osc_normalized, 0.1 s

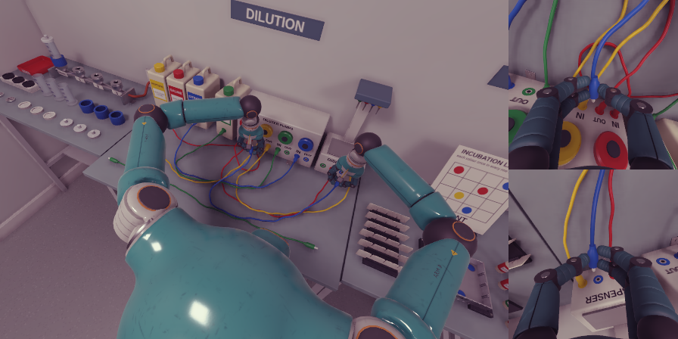R 577 -85 84, 16 8 -98, 10 99 9, 8, tips 0 -13 144, 12 13 146, -12 12 146. L 529 264 87, 20 1 -98, -39 92 -7, 9, tips 0 14 145, 12 -12 147, -12 -11 146. Base. Camera -86 -55 784, 58 28 -76, 52 -85 8

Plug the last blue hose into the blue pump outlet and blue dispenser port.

[0.016, -0.012, 0.000, 0.000, -0.008, 0.083, 1.00, 0.000, 0.000, 0.000, 0.000, 0.000, 0.000, 0.000, 0.000, 0.000, 0.040, -0.183, -0.003, 0.003, -0.003, -0.076, 1.00, 0.000, 0.000, 0.000, 0.000, 0.000, 0.000, 0.000, 0.000, 0.000, 0.000, 0.000, 0.000]
